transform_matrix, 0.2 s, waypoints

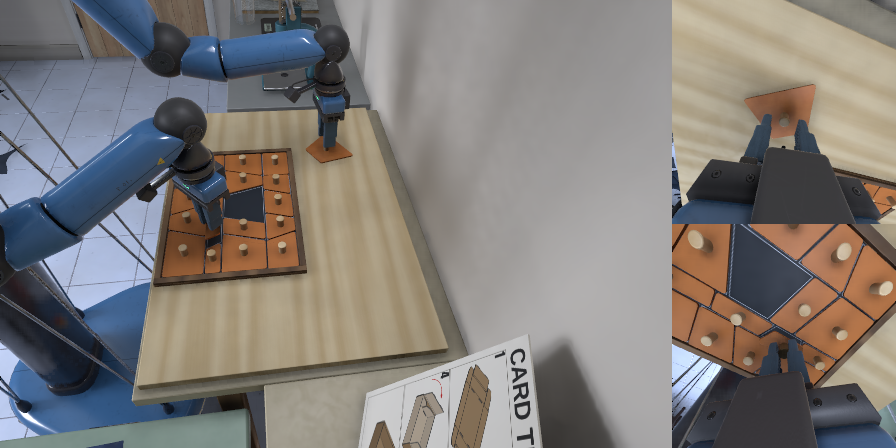R 351 -40 67, 4 4 -100, 68 -74 0, 14. L 608 211 61, 0 0 -100, 14 -99 0, 35. Base. Camera 473 -619 682, 14 66 -74, 99 -14 6
right matrix: 0.736 0.676 0.039 0.351 0.675 -0.737 0.040 -0.040 0.056 -0.003 -0.998 0.067; gripper: 0.014
left matrix: 0.990 0.142 0.003 0.608 0.142 -0.990 -0.001 0.211 0.003 0.002 -1.000 0.061; gripper: 0.035
base: 0.000 0.000 0.000

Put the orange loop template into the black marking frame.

right matrix: 0.736 0.676 0.041 0.351 0.675 -0.737 0.041 -0.041 0.058 -0.002 -0.998 0.053; gripper: 0.001
left matrix: 0.990 0.142 0.003 0.608 0.142 -0.990 -0.001 0.210 0.003 0.002 -1.000 0.046
